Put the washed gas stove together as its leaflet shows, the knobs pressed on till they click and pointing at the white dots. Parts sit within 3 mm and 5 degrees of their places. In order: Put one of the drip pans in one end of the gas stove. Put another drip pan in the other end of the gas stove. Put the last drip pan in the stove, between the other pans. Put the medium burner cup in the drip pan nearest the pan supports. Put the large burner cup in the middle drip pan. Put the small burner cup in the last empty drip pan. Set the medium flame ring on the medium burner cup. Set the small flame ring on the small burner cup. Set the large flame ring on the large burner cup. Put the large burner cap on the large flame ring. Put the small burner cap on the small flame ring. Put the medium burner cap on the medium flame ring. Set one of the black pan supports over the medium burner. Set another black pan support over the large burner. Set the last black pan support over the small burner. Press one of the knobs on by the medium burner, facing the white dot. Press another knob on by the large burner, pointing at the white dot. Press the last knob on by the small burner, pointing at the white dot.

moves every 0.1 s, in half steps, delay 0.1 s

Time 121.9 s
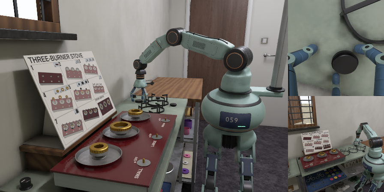C513 R493598647500600499467499406081t500452647i543525646m458524647e548489598

Rt500507499i489494499m509495499
Ri489494499m509495499
R500502500t500507499i491495499m509495499
Rt500507499i491495499m508495499
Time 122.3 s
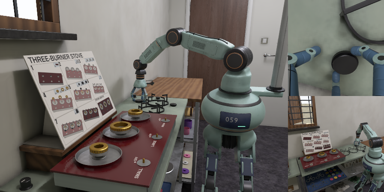C513 R493598647500600499467499406066t500459646i535520646m464520646e548489598

Rm509496499
hold
hold
Rt500497502i498501501m502501501
